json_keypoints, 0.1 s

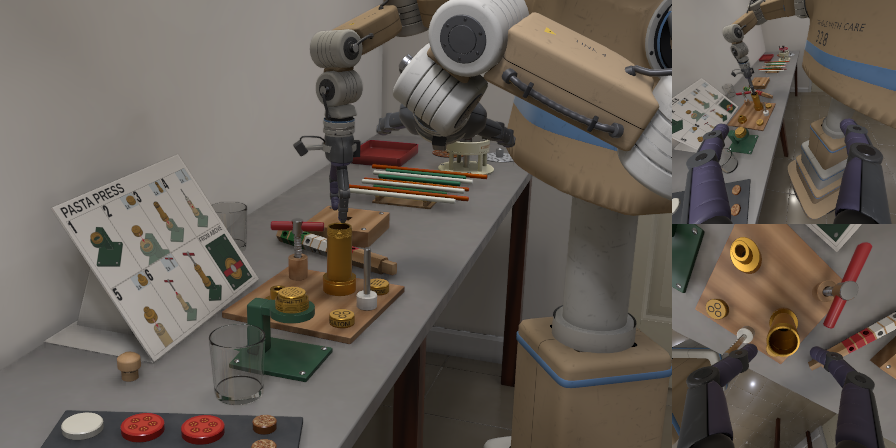R 318 -443 1079, 0 0 -100, -3 -100 0, 62, tips 0 -39 146, 0 39 147. L 321 171 1358, -33 -87 -38, -93 37 -6, 126, tips 0 75 146, 0 -74 147. Base. Camera 662 1151 1583, -20 -93 -31, -98 21 0
{"right": {"points": [317.4, -443.8, 1199.2, 319.2, -402.7, 1079.3, 316.3, -484.2, 1079.1], "thumb": [0.0, -39.4, 146.2], "index": [0.0, 38.8, 146.9]}, "left": {"points": [360.5, 275.0, 1403.9, 253.6, 198.5, 1354.3, 388.8, 143.8, 1362.6], "thumb": [0.0, 74.6, 146.0], "index": [0.0, -74.1, 146.5]}, "base": [0.0, 0.0, 0.000]}

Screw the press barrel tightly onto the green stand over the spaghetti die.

{"right": {"points": [317.6, -444.1, 1190.7, 319.2, -407.7, 1070.8, 316.7, -479.8, 1070.6], "thumb": [0.0, -36.4, 145.7], "index": [0.0, 34.8, 146.3]}, "left": {"points": [360.7, 275.0, 1403.9, 253.9, 198.5, 1354.1, 389.1, 143.7, 1362.7]}, "base": [0.0, 0.1, 0.001]}
